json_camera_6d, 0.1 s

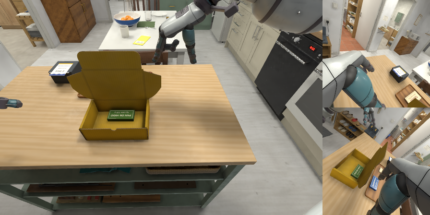R 42 -171 536, -2 61 79, -100 -4 0, 80, tips 22 -12 152, 21 123 155, 9 54 92. L -435 -25 399, 29 -10 95, 94 22 -26, 83, tips 21 14 152, 22 -125 154, 8 -54 93. Base. Camera 515, 0 -69 -72
{"right": {"position": [0.042, -0.171, 0.536], "rotation": [-0.030, 0.791, -0.612, -0.999, -0.036, 0.003], "gripper": 0.080, "thumb": [0.022, -0.012, 0.152], "index": [0.021, 0.123, 0.155], "middle": [0.009, 0.054, 0.092]}, "left": {"position": [-0.435, -0.025, 0.399], "rotation": [0.187, -0.970, -0.154, 0.939, 0.223, -0.261], "gripper": 0.083, "thumb": [0.021, 0.014, 0.152], "index": [0.022, -0.125, 0.154], "middle": [0.008, -0.054, 0.093]}, "base": [0.000, 0.000, 0.000]}

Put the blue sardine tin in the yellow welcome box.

{"right": {"position": [0.010, -0.179, 0.579], "rotation": [-0.056, 0.774, -0.631, -0.998, -0.049, 0.028], "gripper": 0.081, "thumb": [0.021, -0.012, 0.153], "index": [0.021, 0.128, 0.153], "middle": [0.009, 0.054, 0.092]}, "left": {"position": [-0.435, -0.025, 0.400], "rotation": [0.187, -0.970, -0.154, 0.939, 0.223, -0.263], "gripper": 0.083, "thumb": [0.021, 0.013, 0.152], "index": [0.022, -0.130, 0.153], "middle": [0.008, -0.055, 0.093]}, "base": [0.000, 0.000, 0.000]}
